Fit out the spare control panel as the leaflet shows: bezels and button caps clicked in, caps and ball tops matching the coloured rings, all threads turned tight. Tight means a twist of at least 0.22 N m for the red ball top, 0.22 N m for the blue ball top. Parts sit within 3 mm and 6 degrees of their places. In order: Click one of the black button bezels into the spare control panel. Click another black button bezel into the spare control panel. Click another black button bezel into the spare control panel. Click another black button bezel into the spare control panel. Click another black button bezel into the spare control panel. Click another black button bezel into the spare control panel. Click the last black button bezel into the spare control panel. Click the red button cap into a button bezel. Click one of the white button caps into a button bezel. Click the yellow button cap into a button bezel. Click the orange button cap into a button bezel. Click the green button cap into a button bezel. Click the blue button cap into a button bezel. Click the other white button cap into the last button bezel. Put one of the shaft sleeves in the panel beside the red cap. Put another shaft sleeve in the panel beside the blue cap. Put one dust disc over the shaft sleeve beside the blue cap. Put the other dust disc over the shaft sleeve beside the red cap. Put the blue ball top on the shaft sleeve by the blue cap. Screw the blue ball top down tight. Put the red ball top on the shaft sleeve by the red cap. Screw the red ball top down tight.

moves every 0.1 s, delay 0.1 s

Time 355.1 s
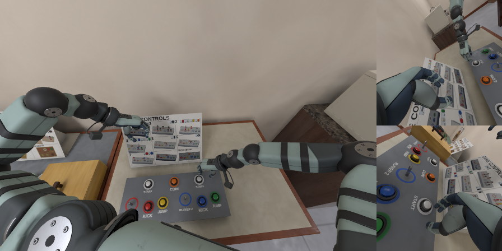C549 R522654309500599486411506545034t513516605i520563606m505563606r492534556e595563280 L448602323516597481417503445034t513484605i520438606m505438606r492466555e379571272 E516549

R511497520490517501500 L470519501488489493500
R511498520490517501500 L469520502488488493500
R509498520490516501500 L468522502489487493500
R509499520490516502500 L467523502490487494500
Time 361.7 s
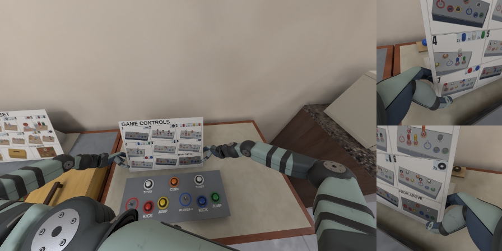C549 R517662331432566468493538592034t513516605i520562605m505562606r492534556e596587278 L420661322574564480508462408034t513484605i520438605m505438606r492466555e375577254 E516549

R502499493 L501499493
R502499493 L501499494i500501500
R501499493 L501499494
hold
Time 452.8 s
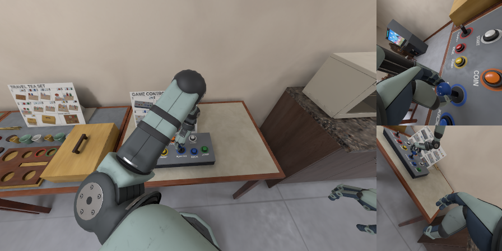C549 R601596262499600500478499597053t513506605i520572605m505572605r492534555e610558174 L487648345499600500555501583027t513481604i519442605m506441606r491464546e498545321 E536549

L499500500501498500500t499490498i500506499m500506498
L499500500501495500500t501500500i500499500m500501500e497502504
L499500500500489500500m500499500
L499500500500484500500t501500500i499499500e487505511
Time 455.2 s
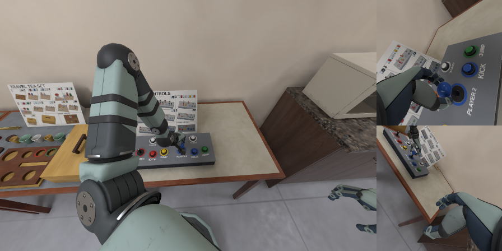C549 R601596262499600500478499597053t513506605i520572605m505572605r492534555e610558174 L488648344500600499462499407037t513486605i520436606m505436606r492467555e460533328 E536549

L500499499500472500500
L499499500500472500500
L498500500501467500500
L498500500501458500500
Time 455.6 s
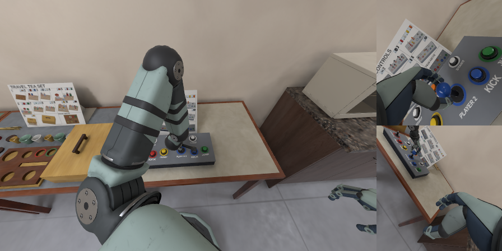C549 R601596262499600500478499597053t513506605i520572605m505572605r492534555e609558174 L487648344500600499507500400037t513486605i520436606m505436606r492467555e491533319 E536549

L499499501501451500500e525506488
L499499501500446500500
L498500500500444499500
L498501499500444500500
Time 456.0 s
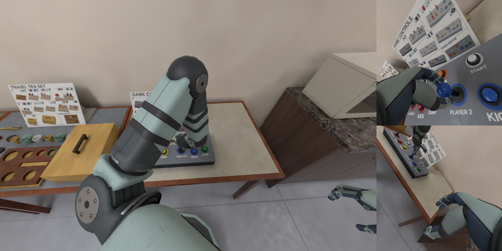C549 R601596262499600501478499597053t513506605i520572605m505572605r492534555e609558174 L487648345500600501571501430037t513486605i520436606m505436606r492467555e497536316 E536549

L498500499500445500500
L499500500500444500500
L499500499500447500500
L498500499499456500500
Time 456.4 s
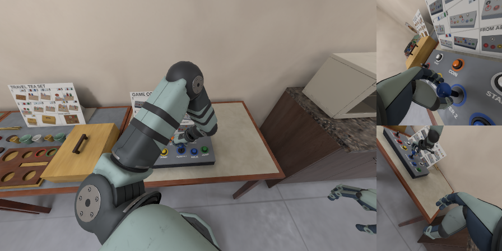C549 R601596262499600500478499597053t513506605i520572605m505572605r492534555e610558174 L488648345500600501600500504037t513486605i520436606m505436606r492467555e493542323 E536549

L498499499499467500500
L498499499500483500500
L499500499500495500500
L499500499
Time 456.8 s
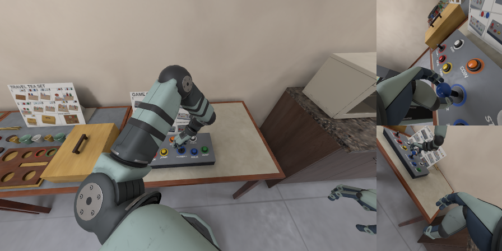C549 R601596262499600500478499597053t513506605i520572605m505572605r492534555e610558173 L488648344499600501591501542037t513486605i520436606m505436606r492467555e489545326 E536549

hold
hold
hold
L498500500
L498500500
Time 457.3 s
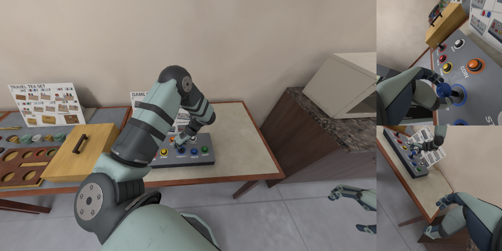C549 R601596262499600500478499597053t513506605i520572605m505572605r492534555e610558173 L487648344499600500591501542037t513486605i520436606m505436606r492467555e489545327 E536549

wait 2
L499500500500503500500t500497500i500504500m500504500
L499500499500507500500t500495500i500507500m500506500
L499499499500513500500m500506500
L498499499500520500500t500498500i500507499m500506499
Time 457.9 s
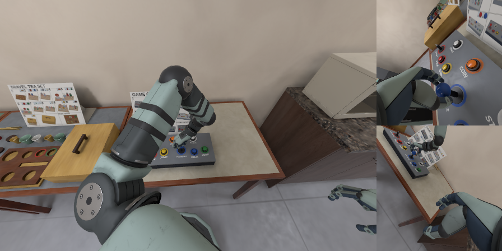C549 R601596262499600500478499597053t513506605i520572605m505572605r492534555e610558173 L487648344499600500594501535031t513483605i520440606m505440606r492467555e491544325 E536549

L498499500500534499500t500495499i499504499m500503499
L499499500500547499500t500486497i499507498m500506497r500499498
L499499500500553500500t501477494i498510497m500509496r500500497
L499499499501555500500t501476493i498511497m500510496
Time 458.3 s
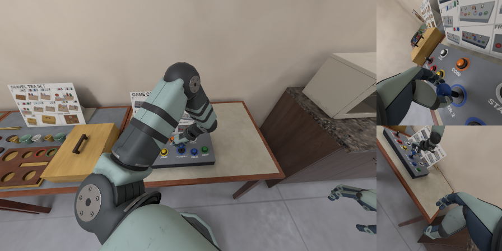C549 R601596262499600500478499597053t513506605i520572605m505572605r492534555e610558173 L487648345500600500598500481028t514482605i520442606m505442605r492466554e496539319 E536549

L499499500501555500500t500476493i498512497m500511496r500500498
L498499500500555500500r500500498
L498499500500555500500r500500498
L498499500500554500500r500500498e476494513
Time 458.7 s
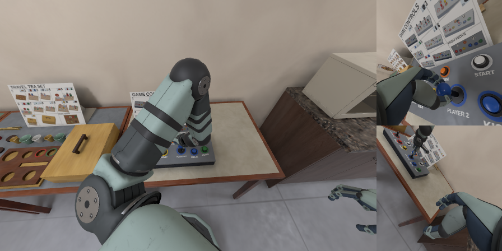C549 R601596262499600500478499597053t513506605i520572605m505572605r492534555e609558174 L487649345500600501554501416026t514481604i520442606m505442605r492466552e497535315 E536549

L498499499500545500500e469494516
L498499499500537499500i499513496r500500498e471493513
L498500499500531499500e471492511
L498500499500529500500e463494514
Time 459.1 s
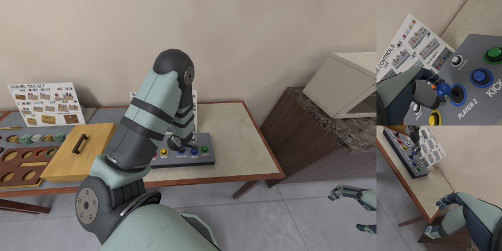C549 R601596262499600500478499597053t513506605i520572605m505572605r492534555e610558173 L487649344500600500494500400026t514481604i521442606m505442605r492466549e486532320 E536549

L498499499499529500500t499477493r500499499e458497514
L498500500499530499500e458501515
L498500500499530499500e467505513
L498499500500534499500e467508512
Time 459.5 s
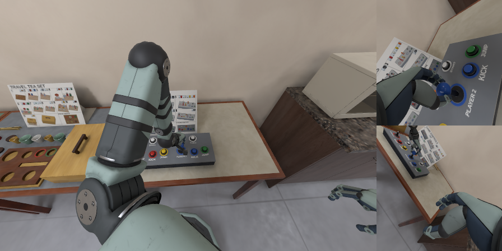C549 R601596262499600500478499597053t513506605i520572605m505572605r492534555e610558173 L488649344500600499453499412026t514481604i521442605m505442605r492465548e470532326 E536549

L498499500500540499500r500499499
L498499500500546499500
L498499500500551499500
L499499500500554499500
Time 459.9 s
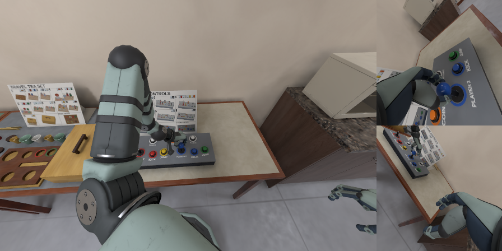C549 R601596262499600500477499597053t513506605i520572605m505572605r492534555e610558173 L488649344500600500411500454026t513481604i521442605m505442605r492464547e459535329 E536549

L499499500499556500500e514513507
L499499500499556500500
L499499500500556500500
L499499500500556500500
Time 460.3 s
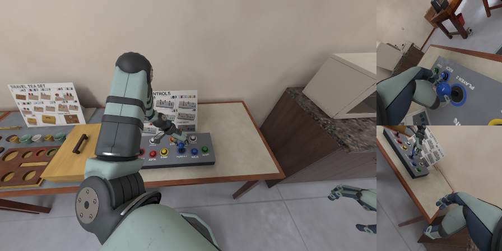C549 R601596262499600500478499597053t513506605i520572605m505572605r492534555e610558174 L488649344500600499405500532026t513481604i521443605m505442605r492464547e466541332 E536549

L499499500500556500500
L499499500499556500500
L499499500500556501500
L499499500500556501500
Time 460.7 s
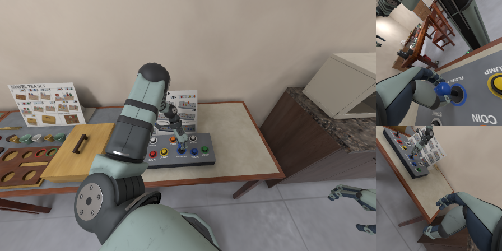C549 R601596262499600500478499597053t513506605i520572605m505572605r492534555e610558173 L488649344500600500448500586026t513481604i521443605m505442605r492464547e476547333 E536549

L499499499500556501500
L499499499500554501500
L499499499500547501500
L499499499500536501500
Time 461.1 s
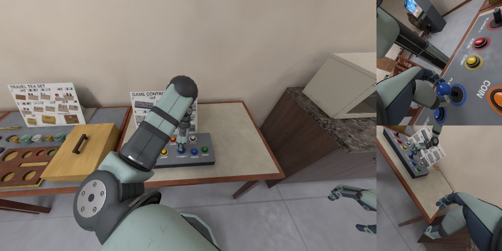C549 R601596262499600500478499597053t513506605i520572605m505572605r492534555e610558173 L487649344499600501533500594026t513481604i521443605m505442605r492464547e501554322 E536549

L499499499500520500500
hold
hold
hold
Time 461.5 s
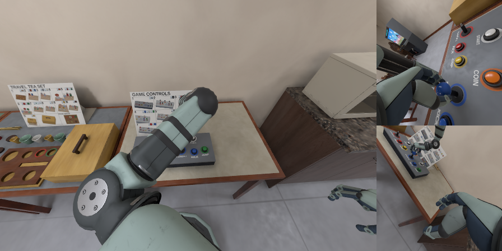C549 R601596262499600500477499597053t513506605i520572605m505572605r492534555e610558173 L487648345500600501555499584026t513481604i521443605m505442605r492464547e507556318 E536549

L499499500500497501500t500485496i498508498m500508498
L499499500500493501500t500496500i499502500m500502500
L499499500500487500500t500501500i500499500m500499500
L499499500500481500500
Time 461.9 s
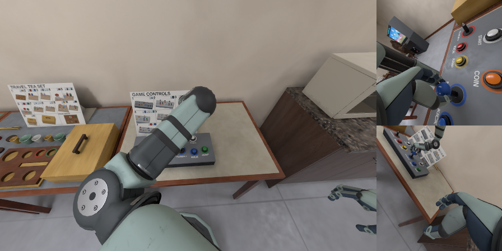C549 R601596262499600500478499597053t513506605i520572605m505572605r492534555e610558173 L487648345499600500549500587028t513482605i521442606m505441606r492464547e503555321 E536549

L499499500500467500500t501500500i500499500
L499499500500453500500t500501500m500500499
L498499500500445500500t501504500i500497500m500497500
L498500500500444499500t500504499i499495499m500496499r500501503
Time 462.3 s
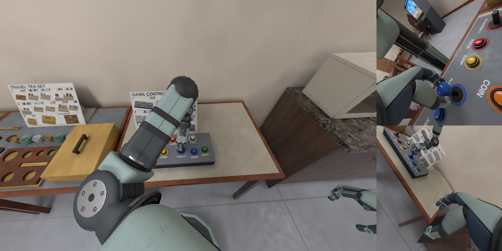C549 R601596262498600500478499597053t513506605i520572605m505572605r492534555e609558173 L487648345499600500497500600031t513484605i521440606m505439606r492464547e485550331 E536549

L499500499500445499500t500502500i499495499m500496500r500501504
L499499499500445500500t499500500i499498500m500498500r500501505
L499499499500445500500r500501505
L499499499500446500500m500501500
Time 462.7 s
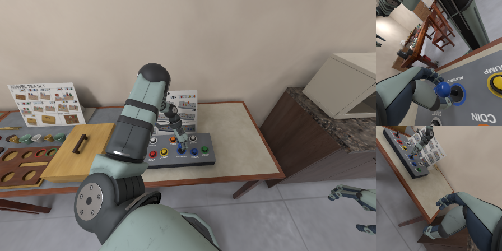C549 R601596262499600500478499597053t513506605i520572605m505572605r492534555e610558173 L488649344500600499425500566039t513486605i521435605m505435605r492466552e469543332 E536549

L499499499500446500500t500499500r500500503
L499499500500445500500i500501500
L499500500501444500500r500500501
L499500500501446500500
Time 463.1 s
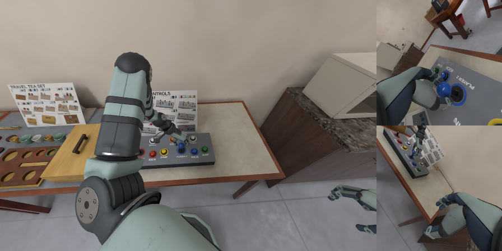C549 R601596262499600500478499597053t513506605i520572605m505572605r492534555e610558173 L488649344500600498400500502037t513486605i520436606m505436605r492466555e461538331 E536549

L499499499500446500500
L499499499500448500500
L499499500501457501500e531492491
L500499500501466501500e529493490
